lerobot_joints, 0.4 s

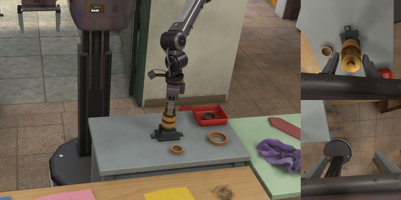R joints -16 146 33 100 -82 53 129, 447 -284 439, 0 0 -100, 0 -100 0, 110. L joints 109 27 -130 82 -61 21 -143, 559 192 138, 0 0 -100, -95 32 0, 53. Torso joints 802. Base. Camera 1930 -336 1094, -80 26 -53, 26 96 8
{"right_j1.pos": -16.2, "right_j2.pos": 146.3, "right_j3.pos": 32.9, "right_j4.pos": 99.9, "right_j5.pos": -81.8, "right_j6.pos": 52.8, "right_j7.pos": 129.4, "right_grip.pos": 100, "left_j1.pos": 109.0, "left_j2.pos": 26.5, "left_j3.pos": -129.7, "left_j4.pos": 82.5, "left_j5.pos": -61.0, "left_j6.pos": 20.6, "left_j7.pos": -143.2, "left_grip.pos": 48, "t1.pos": 802.2, "forward.pos": 0.0, "left.pos": 0.0, "turn_left.pos": 0.0}

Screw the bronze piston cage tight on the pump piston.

{"right_j1.pos": -16.3, "right_j2.pos": 146.3, "right_j3.pos": 32.9, "right_j4.pos": 99.9, "right_j5.pos": -81.8, "right_j6.pos": 52.7, "right_j7.pos": 129.5, "right_grip.pos": 100, "left_j1.pos": 103.2, "left_j2.pos": 29.7, "left_j3.pos": -119.6, "left_j4.pos": 80.6, "left_j5.pos": -68.9, "left_j6.pos": 14.8, "left_j7.pos": -96.9, "left_grip.pos": 48, "t1.pos": 802.2, "forward.pos": 0.0, "left.pos": 0.1, "turn_left.pos": 0.0}
